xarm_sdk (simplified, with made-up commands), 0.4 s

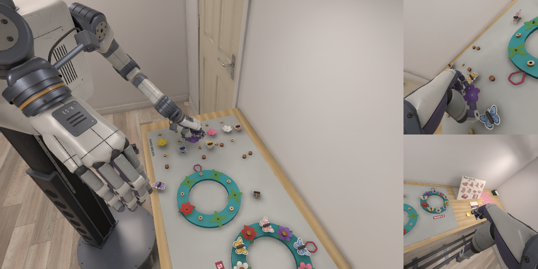R 450 -221 506, 0 0 -100, 98 -21 0, 96, tips 15 -12 123, 21 106 124, 4 106 125, -13 107 122, -28 104 102. L 385 313 69, 0 1 -100, -88 -47 -1, 22, tips 16 -21 106, 17 -72 107, 7 -43 70, -10 -40 63, -21 -39 57. Base. Camera 649 -390 800, -22 70 -68, 95 30 0
right.set_servo_cartesian([450.4, -220.6, 505.6, -180.0, 0.0, 77.6])
right.set_gripper_position(850)
right.move_thumb(14.9, -12.0, 123.1)
right.move_index(21.1, 105.7, 124.2)
right.move_middle(3.9, 106.3, 125.3)
right.move_ring(-12.5, 106.7, 121.6)
right.move_little(-28.1, 104.4, 102.2)
left.set_servo_cartesian([385.1, 313.2, 68.8, -179.6, 0.3, -62.2])
left.set_gripper_position(194)
left.move_thumb(16.0, -20.8, 106.4)
left.move_index(16.6, -72.1, 107.3)
left.move_middle(6.6, -43.4, 70.4)
left.move_ring(-9.9, -40.3, 62.9)
left.move_little(-21.5, -39.4, 56.8)
base.move(0.0, 0.0, 0.0)

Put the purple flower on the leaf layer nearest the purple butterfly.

left.set_servo_cartesian([408.0, 205.9, 68.6, -180.1, 0.0, -75.2])
left.set_gripper_position(182)
left.move_thumb(15.9, -21.4, 105.9)
left.move_index(16.6, -71.1, 107.1)
left.move_middle(6.6, -43.4, 70.3)
left.move_ring(-9.9, -40.4, 63.2)
left.move_little(-20.7, -39.3, 57.5)
base.move(0.1, -0.1, 0.0)
